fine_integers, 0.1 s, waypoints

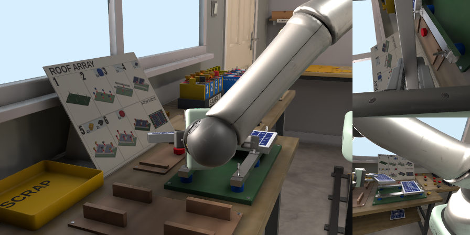R 402 -409 950, -83 -48 -27, 23 13 -96, 18. Base. Camera 1119 -126 1197, -88 -39 -26, -40 91 -1
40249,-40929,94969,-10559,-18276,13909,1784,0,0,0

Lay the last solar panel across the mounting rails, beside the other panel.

35342,-38205,95821,-13195,-15129,11601,36,-51,-4,0
